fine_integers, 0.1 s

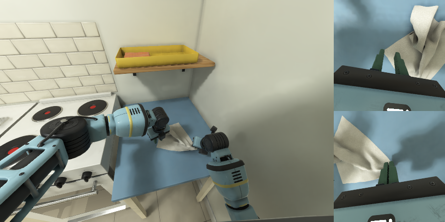R 501 -196 833, 45 8 -89, -27 -94 -22, 2. L 544 28 853, 12 8 -99, 49 -87 -1, 27. Base. Head -3 40. Camera 155 -4 1400, 76 -4 -64, -5 -100 0
50084,-19616,83342,-28662,4803,-6676,161,54444,2830,85269,-29872,-7796,-2150,2678,0,0,0,-482,7003

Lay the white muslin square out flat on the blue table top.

50041,-19614,83252,-28665,4815,-6653,2,54278,2667,83876,-29968,-8101,-1514,2678,28,-11,2,-475,6999
